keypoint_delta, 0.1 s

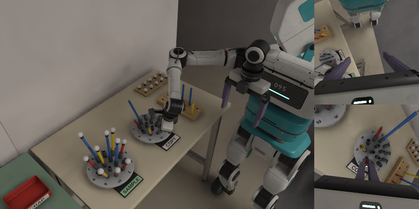R 13 901 860, -22 90 37, 11 -35 93, 11. L 305 632 682, 0 100 0, 66 0 -75, 128. Base. Camera 988, 0 65 76, 100 0 0

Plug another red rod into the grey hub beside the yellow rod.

R499506502501496509499504491 L500500500 B500500500
